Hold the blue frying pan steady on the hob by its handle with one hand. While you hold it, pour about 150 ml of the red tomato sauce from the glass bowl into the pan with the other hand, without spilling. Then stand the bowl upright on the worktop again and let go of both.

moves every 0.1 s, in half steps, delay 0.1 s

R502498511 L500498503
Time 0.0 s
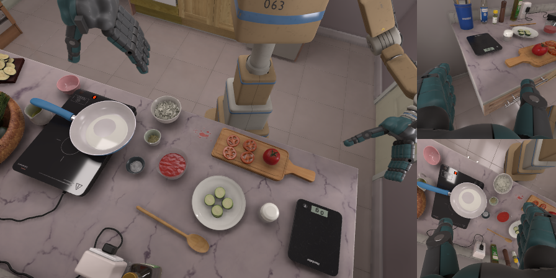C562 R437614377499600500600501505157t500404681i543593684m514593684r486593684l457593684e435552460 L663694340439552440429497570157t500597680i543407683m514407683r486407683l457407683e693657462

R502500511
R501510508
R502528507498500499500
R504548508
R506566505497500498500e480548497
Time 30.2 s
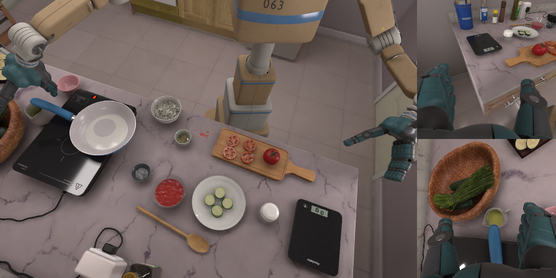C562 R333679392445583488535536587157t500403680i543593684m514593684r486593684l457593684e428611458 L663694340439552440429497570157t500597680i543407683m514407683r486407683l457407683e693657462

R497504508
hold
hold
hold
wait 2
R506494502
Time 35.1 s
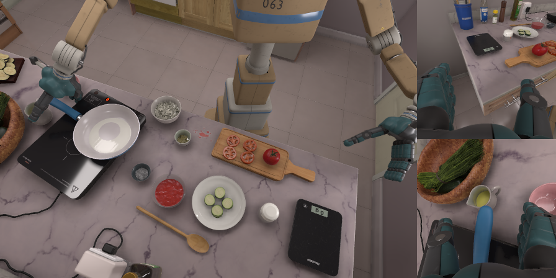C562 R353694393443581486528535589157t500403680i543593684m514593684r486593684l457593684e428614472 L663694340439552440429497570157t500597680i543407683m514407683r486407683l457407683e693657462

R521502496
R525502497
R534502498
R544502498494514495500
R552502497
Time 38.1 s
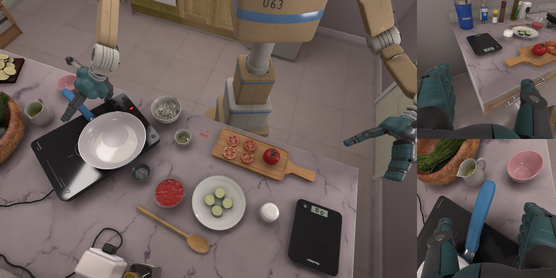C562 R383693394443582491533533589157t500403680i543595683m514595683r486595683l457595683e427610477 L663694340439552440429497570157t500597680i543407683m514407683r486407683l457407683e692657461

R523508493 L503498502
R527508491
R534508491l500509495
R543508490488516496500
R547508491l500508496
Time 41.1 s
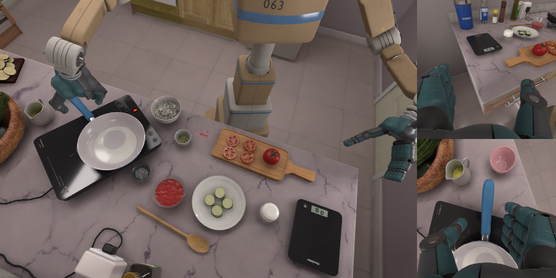C562 R386678386470594516565508576084t500442680i543552683m514552683r486552683l457552683e428611458 L663694340439552440429497570157t500597680i543407683m514407683r486407683l457407683e693657462

R508492489506508492500t500501500i500499500m500499500r500499500l500499500
R506494495502504497500t500503500i500498500m500498500r500498500l500498500
Rt500509500i500497500m500497500r500497500l500497500
R503496502500500500500t500501500i500499500m500499500r500499500l500499500
Rt500503500i500499500m500499500r500499500l500499500
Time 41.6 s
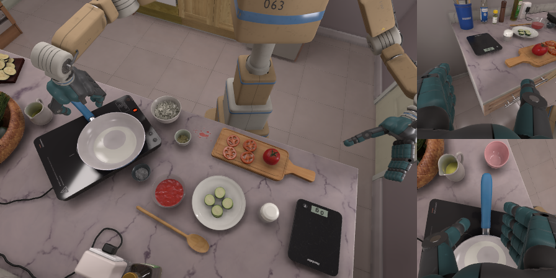C562 R388677383478595521569500572076t500447680i543549683m514549683r486549683l457549683e432616448 L664694340439552440429497570157t500597680i543407683m514407683r486407683l457407683e693657462

Rt500499500
hold
hold
R501496506
hold
R501496506
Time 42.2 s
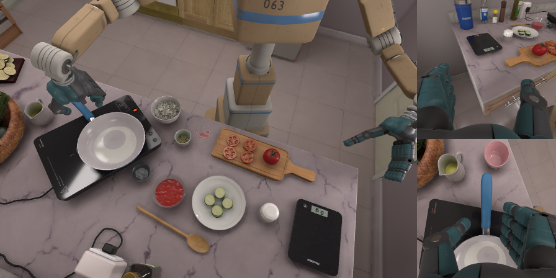C562 R388677383478595521569500572074t500449680i543548683m514548683r486548683l457548683e432616447 L663694340439552440429497570157t500597680i543407683m514407683r486407683l457407683e693657462

hold
hold
R501504506t500501500i500499500m500499500r500499500l500499500
R497514508t500507500i500493500m500493500r500493500l500493500
R493526512t500512500i500488500m500488500r500488500l500488500
R490536513t500512500i500489500m500489500r500489500l500489500
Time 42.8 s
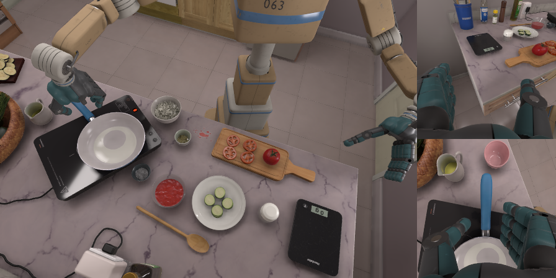C562 R387679384478595522569500572072t500449680i543547683m514547683r486547683l457547683e432617448 L663694340439552440429497570157t500597680i543407683m514407683r486407683l457407683e693657462

R489540514t500506499i500498500m500498500r500498500l500498500
R490538513t500501500i500499500m500499500r500499500l500499500
R493528512t500502500i500499500m500499500r500499500l500499500
R497518510t500510498i500494499m500494499r500494499l500494499
R501506506t500502500i500498500m500498500r500498500l500498500
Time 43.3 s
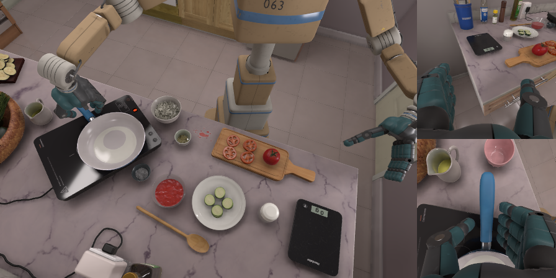C562 R384689387478595522569499572054t500458680i543538684m514538684r486538684l457538684e434622448 L663694340439552440429497570157t500597680i543407683m514407683r486407683l457407683e693657462

Rt500505500i500498500m500498500r500498500l500498500
Rt500499500
R502496504t500499500
Rt500502500i500498500m500498500r500498500l500498500
Rt500508500i500492500m500492500r500492500l500492500
Rt500511500i500488500m500488500r500488500l500488500
Rt500511500i500488500m500488500r500488500l500488500
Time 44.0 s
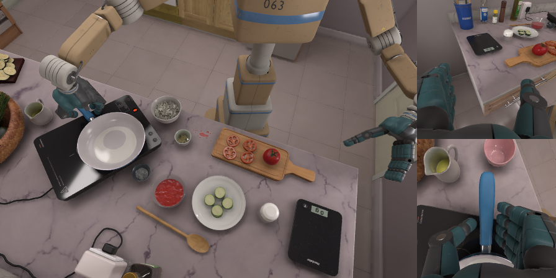C562 R383691387478595521569500572044t500464680i543533683m514533683r486533683l457533683e434623448 L663694340439552440429497570157t500597680i543407683m514407683r486407683l457407683e693657462

Rt500510500i500494500m500494500r500494500l500494500
Rt500503499i500500499m500500499r500500499l500500499
Rt500511496i500498498m500498498r500498498l500498498
Rt500519492i500493497m500493497r500493497l500493497
Rt500519492i500491497l500491497
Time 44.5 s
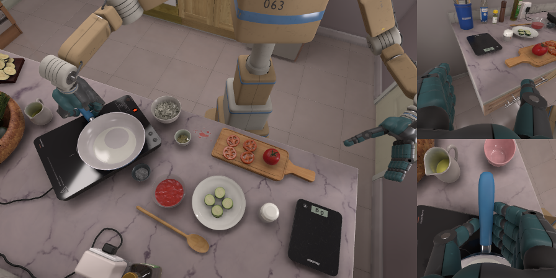C562 R383691387478595521569500572027t500472680i543525683m514525683r486525683l457525683e434623448 L663694340439552440429497570157t500597680i543407683m514407683r486407683l457407683e693657462

Rt500520493i500490498m500490498r500491498l500490498
Rt500519493r500491498
hold
Ri500491497l500491497
hold
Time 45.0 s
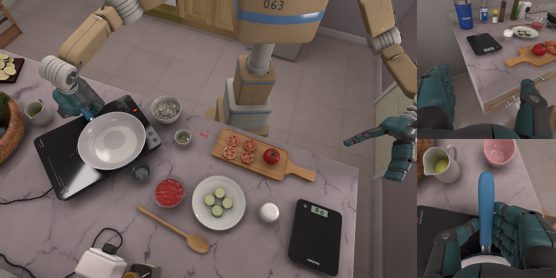C562 R383691387478595522569499572024t500474679i543523683m514523683r486523683l457523683e434623448 L663694340439552440429497570157t500597680i543407683m514407683r486407683l457407683e693657462

hold
R503492502
R503492500
hold
R503492502
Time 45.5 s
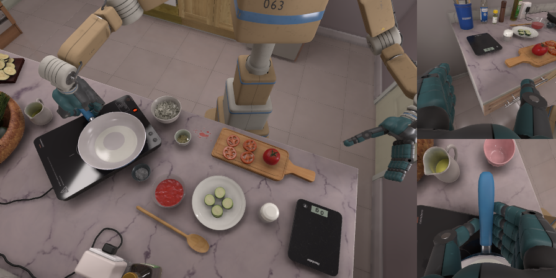C562 R383691387478595522569499572024t500474679i543523683m514523683r486523683l457523683e434623448 L663694340439552440429497570157t500597680i543407683m514407683r486407683l457407683e693657462

hold
hold
R500494500499498502500
R499494494499494502500
R496494489497488500500
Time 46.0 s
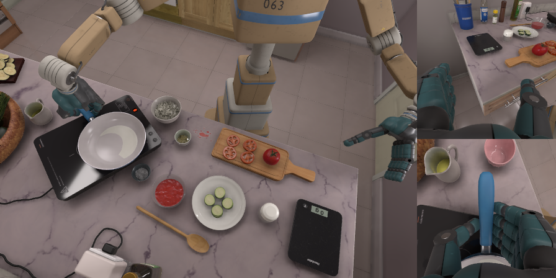C562 R383691387478595522569499573024t500474679i543523683m514523683r486523683l457523683e434623448 L663694340439552440429497570157t500597680i543407683m514407683r486407683l457407683e693657462

R493494482497482500500
R488492476499478502500
R486492469499472502500
R488494463499470502500
R491494463499468502500
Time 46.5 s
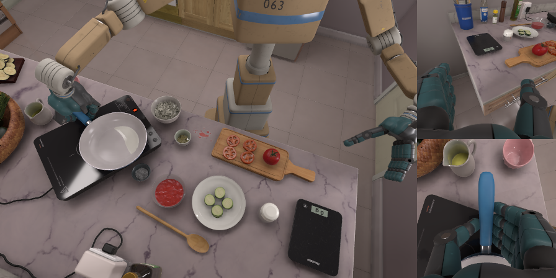C562 R380691380475595518555499583024t500474679i543523683m514523683r486523683l457523683e436623443 L663694340439552440429497570157t500597680i543407683m514407683r486407683l457407683e693657462

R492492461497468500500
R492492461497468500500
R496492459499466502500m500491497r500491497
R499492459499466502500
R503494457497468500500
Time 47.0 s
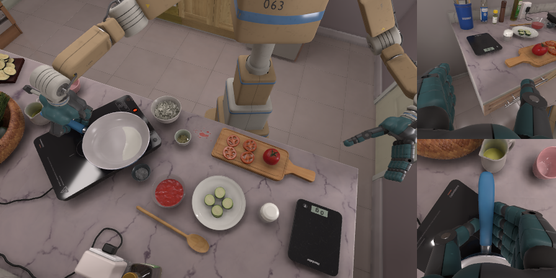C562 R376691369471595510529499596024t500474679i543523683m514523683r486523683l457523683e440624433 L663694340439552440429497570157t500597680i543407683m514407683r486407683l457407683e693657462

R504492455497468500500
R505492456499466502500
R508492456497466500500
R510492457497468500500
R514492458497468500500
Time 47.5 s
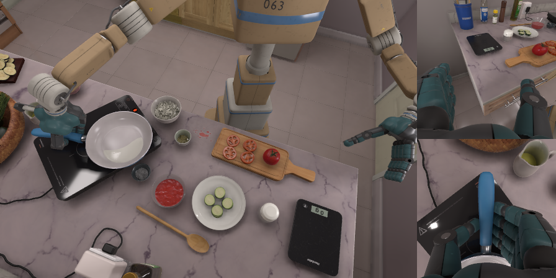C562 R377691356470595501500499600024t500474679i543523683m514523683r486523683l457523683e445622424 L663694340439552440429497570157t500597680i543407683m514407683r486407683l457407683e693657462

R520492457497468500500
R520490457499468502500
R521490458499468502500
R526492459498468499500
R528492463498468499500
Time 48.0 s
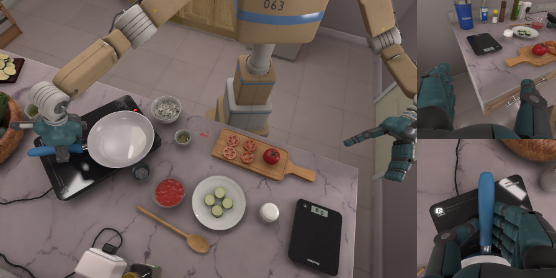C562 R380691342470595492472499596024t500474679i543523683m514523683r486523683l457523683e450619415 L663694340439552440429497570157t500597680i543407683m514407683r486407683l457407683e693657463

R531490463497468500500
R533492467497468500500
R534492468498468499500
R539492469498468499500
R544490468497468500500
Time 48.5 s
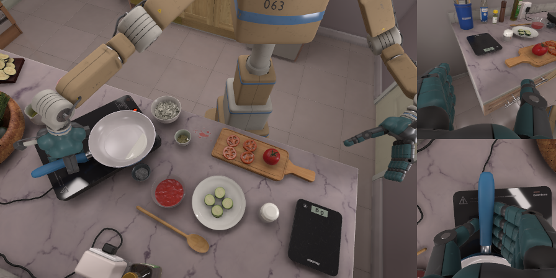C562 R387691331474595484445500584024t500474679i543523683m514523683r486523683l457523683e455615407 L663694340439552440429497570157t500597680i543407683m514407683r486407683l457407683e693657463

R545490474499468502500
R544492478498468499500
R547492478498470499500
R548492479498470499500t500519493r500490496
R552492481498468499500
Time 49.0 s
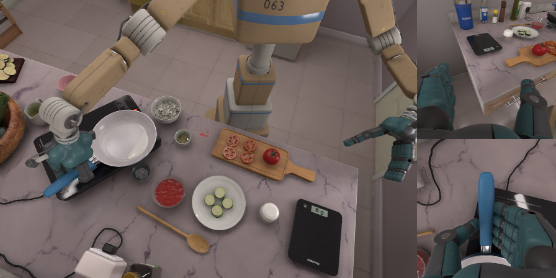C562 R396691322479595477425500566024t500474679i543523683m514523683r486523683l457523683e458616405 L663694340439552440429497570157t500597680i543407683m514407683r486407683l457407683e693657463

R549490485498468499500
R552492487498468499500
R554492488498468499500
R553492493498468499500
R553492493498468499500
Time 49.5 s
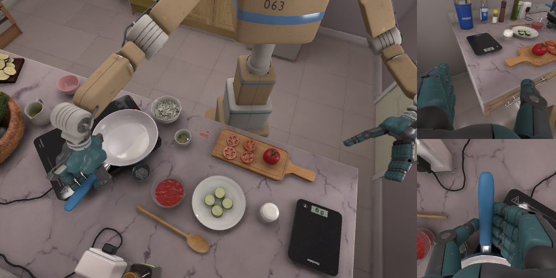C562 R409691314487595472409499542024t500474679i543523683m514523683r486523683l457523683e459621406 L663694340439552440429497570157t500597680i543407683m514407683r486407683l457407683e693657463

R552494494500468500500
R554492495501468498500
R554492501500470497500
R555492504498470499500
R554492505498470499500
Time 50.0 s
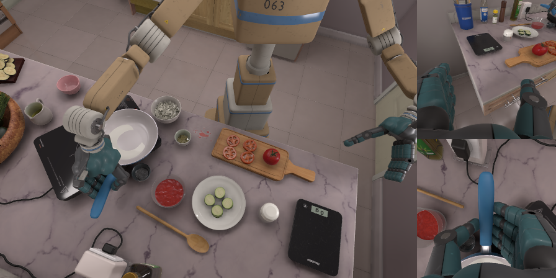C562 R425691311496595470401500511024t500474679i543523683m514523683r486523683l457523683e459627409 L663694340439552440429497570157t500597680i543407683m514407683r486407683l457407683e693657463

R554492505500468497500
R551494509501468498500
R552494511501468498500
R552492514498468499500
R546492515498470499500
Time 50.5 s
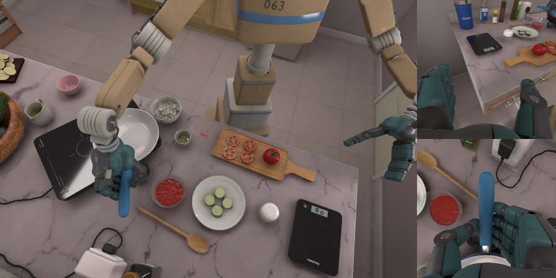C562 R439691312505595470402500482024t500474679i543523683m514523683r486523683l457523683e460632412 L664694340439552440429497570157t500597680i543407683m514407683r486407683l457407683e693657463

R529494512501480498500
R510494507
hold
hold
hold
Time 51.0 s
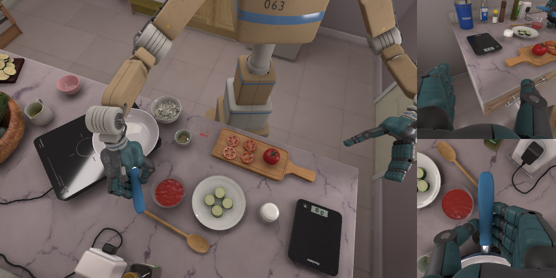C562 R445691313509595471405500469024t500474679i543523683m514523683r486523683l457523683e460634414 L664694340439552440429497570157t500597680i543407683m514407683r486407683l457407683e693657463

hold
hold
hold
R499492504
hold
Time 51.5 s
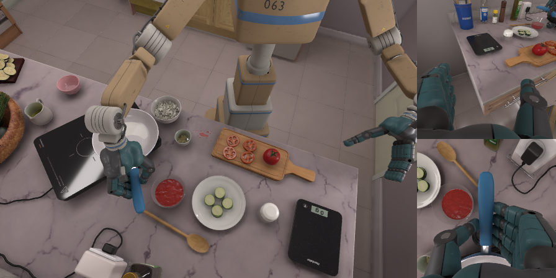C562 R445691313510595471405500469024t500474679i543523683m514523683r486523683l457523683e459634414 L664694340439552440429497570157t500597680i543407683m514407683r486407683l457407683e693657463

R501494506i500492498r500489496l500492498
hold
R513494510500494500500
R532492514500480500500
R544492521500472500500
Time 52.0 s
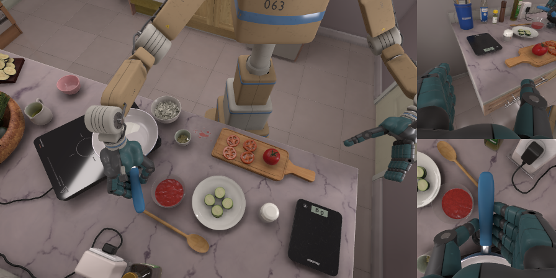C562 R446691314510595471406500467024t500474679i543523683m514523683r486523683l457523683e459634415 L663694340439552440429497570157t500597680i543407683m514407683r486407683l457407683e693657463

R546492525500468500500
R545494529501468498500
R543494530501468498500
R541494531501468498500
R540494533501466498500
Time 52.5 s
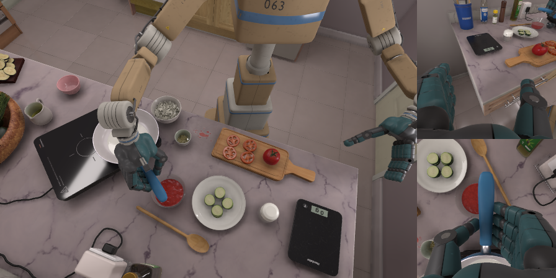C562 R458691320517595474418499443024t500474679i543523683m514523683r486523683l457523683e458639419 L664694340439552440429497570157t500597680i543407683m514407683r486407683l457407683e693657463

R538494536501466498500
R535494539501466498500
R533494540500468500500
R531494541500468500500
R529494542501468498500
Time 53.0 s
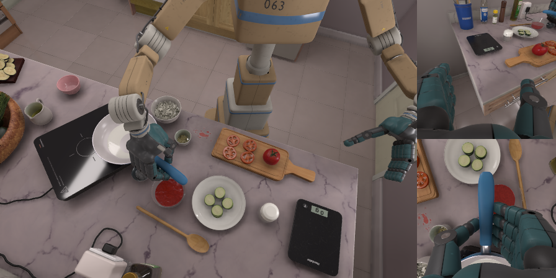C562 R468691330524595480438499422024t500474679i543523683m514523683r486523683l457523683e457642425 L664694340439552440429497570157t500597680i543407683m514407683r486407683l457407683e693657463

R523494543501468498500
R518494539501470498500
R515494534501474498500
R512494524500482500500
R508494516500488500500
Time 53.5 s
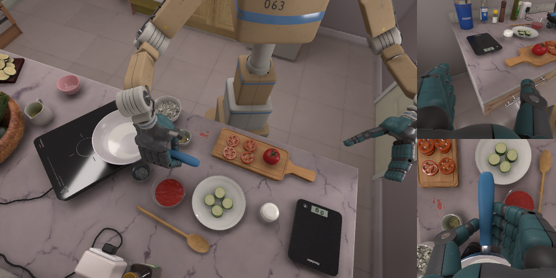C562 R474691340528595487460500408024t500474679i543523683m514523683r486523683l457523683e455644430 L664694340439552440429497570157t500597680i543407683m514407683r486407683l457407683e693657462

R504494511501492498500
hold
hold
hold
Rt500518494i500493498m500491497r500488495l500493498
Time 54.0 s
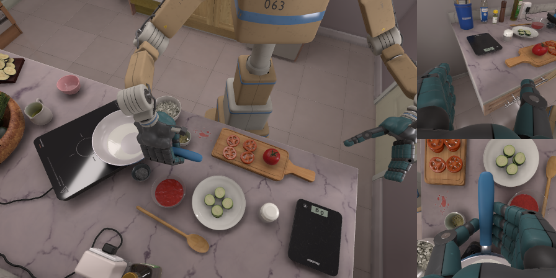C562 R475690342529595489465500406024t500474679i543523683m514523683r486523683l457523683e455645431 L664694340439552440429497570157t500597680i543407683m514407683r486407683l457407683e693657462

hold
R499496502
R499498502
hold
hold
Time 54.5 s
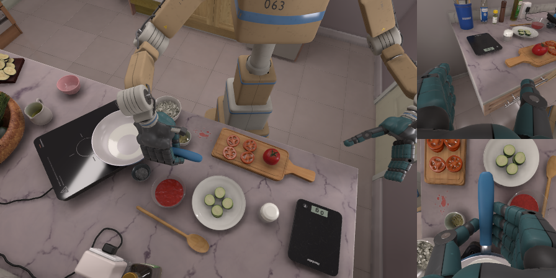C562 R475691342529595489465500406024t500474679i543523683m514523683r486523683l457523683e455645431 L664694340439552440429497570157t500597680i543407683m514407683r486407683l457407683e693657462

hold
R506494505
R512494507
R523494513500498500500
R532494517
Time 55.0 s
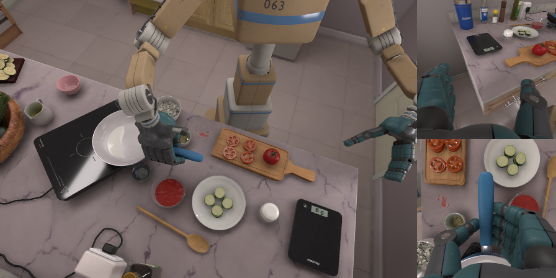C562 R476691342529595489465500406024t500474679i543523683m514523683r486523683l457523683e455645431 L663694340439552440429497570157t500597680i543407683m514407683r486407683l457407683e693657462

R538494516
R536494515
R528494513
R516494509
R506494505501500498500
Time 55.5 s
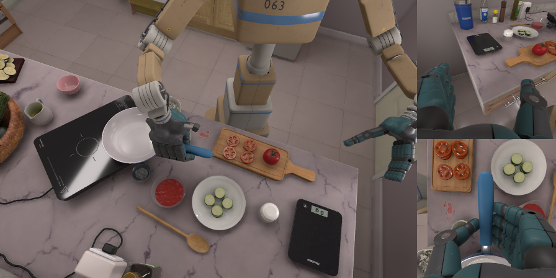C562 R484691345529595489467499406024t500474679i543523683m514523683r486523683l457523683e458649433 L664694340439552440429497570157t500597680i543407683m514407683r486407683l457407683e693657463

hold
hold
R500496503t500514496i500495499m500493498r500490496l500495499
Rt500505499i500498500m500498500r500497499l500498500
Rt500499500i500501500m500501500r500501500l500501500
